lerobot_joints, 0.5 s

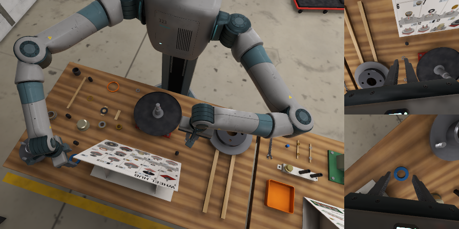R joints 92 34 -118 67 -78 66 -105, 731 -328 47, 0 0 -100, -70 -71 0, 71. L joints 85 45 -80 123 90 -98 78, 504 198 202, 0 0 -100, 0 -100 0, 20. Torso joints 786. Base. Camera 781 140 1044, -39 -6 -92, -29 96 6
{"right_j1.pos": 91.8, "right_j2.pos": 34.1, "right_j3.pos": -117.7, "right_j4.pos": 67.1, "right_j5.pos": -77.6, "right_j6.pos": 66.1, "right_j7.pos": -105.3, "right_grip.pos": 56, "left_j1.pos": 84.9, "left_j2.pos": 44.5, "left_j3.pos": -79.6, "left_j4.pos": 122.7, "left_j5.pos": 90.3, "left_j6.pos": -97.7, "left_j7.pos": 78.0, "left_grip.pos": 15, "t1.pos": 786.0, "forward.pos": 0.0, "left.pos": 0.0, "turn_left.pos": 0.0}

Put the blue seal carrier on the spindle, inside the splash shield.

{"right_j1.pos": 88.6, "right_j2.pos": 32.9, "right_j3.pos": -117.5, "right_j4.pos": 64.9, "right_j5.pos": -78.5, "right_j6.pos": 63.9, "right_j7.pos": -105.8, "right_grip.pos": 56, "left_j1.pos": 84.9, "left_j2.pos": 44.6, "left_j3.pos": -79.6, "left_j4.pos": 122.8, "left_j5.pos": 90.4, "left_j6.pos": -97.7, "left_j7.pos": 78.0, "left_grip.pos": 15, "t1.pos": 786.1, "forward.pos": 0.0, "left.pos": -0.2, "turn_left.pos": 0.0}
